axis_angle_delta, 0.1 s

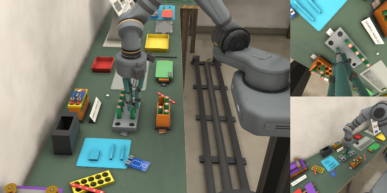R 505 4 78, 0 -1 -100, 100 -1 0, 17. Base. Camera 388 1011 762, 6 -84 -54, -100 -7 0

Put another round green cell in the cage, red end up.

position: -0.3 -0.1 2.4; gripper: 0.0
base: 0.0 0.0 0.0
